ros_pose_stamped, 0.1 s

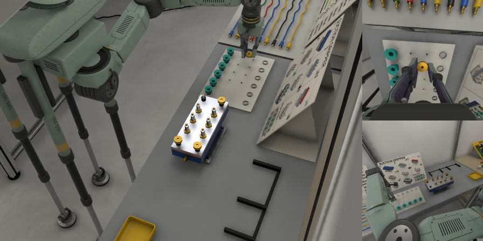R 543 483 904, 0 0 -100, 98 17 0, 23. Base. Camera 1073 -720 2029, -39 53 -75, 85 52 -8
pose: {position: {x: 0.5431, y: 0.4826, z: 0.9036}, orientation: {x: 0.643, y: 0.766, z: 0.000, w: 0.000}}
gripper: {position: 0.0230}
base: {forward: 0.0000, left: 0.0000, turn_left: 0.000}

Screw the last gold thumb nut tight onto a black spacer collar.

pose: {position: {x: 0.5418, y: 0.4569, z: 0.9220}, orientation: {x: 0.532, y: 0.847, z: 0.000, w: 0.001}}
gripper: {position: 0.0088}
base: {forward: -0.0001, left: 0.0002, turn_left: 0.000}
